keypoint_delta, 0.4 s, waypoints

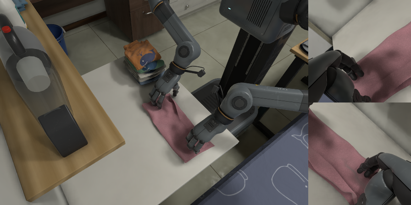R 54 738 535, 1 100 0, -79 1 -62, 78, tips 17 0 124, 28 93 125, 6 96 124, -17 93 121. L 163 725 343, 0 100 1, 83 0 55, 44, tips 17 -17 124, 26 -75 125, 6 -79 125, -15 -76 121. Base. Camera 1496, 0 82 57, 100 0 0

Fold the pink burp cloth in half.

R500503501517499513489502491t500490499i501507500m500517499r499512499 L496500497487501492508500506t500494500i500506500m500508500r500506500 B500500500
